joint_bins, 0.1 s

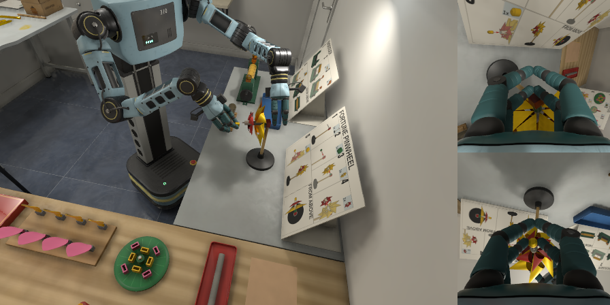R joints 32 15 -28 104 -149 82 82, 574 -54 944, 53 39 -75, -68 73 -10, 0, tips 19 -5 130, 19 8 130, -19 13 131, -19 -16 131. L joints 68 17 -54 60 -118 65 -24, 699 68 967, 47 -40 -79, 41 -69 59, 0, tips 19 6 130, 19 -7 130, -19 -7 130, -19 7 130. Torso joints 691. Base. Camera 998 -602 1535, -42 54 -73, 75 66 6

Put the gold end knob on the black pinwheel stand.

129 127 128 127 128 128 128 0 128 128 128 128 128 128 128 128 128 128 128 128 128 128 128 128 128 128 128 0 128 128 128 128 128 128 128 128 128 128 128 128 128 128 128 128
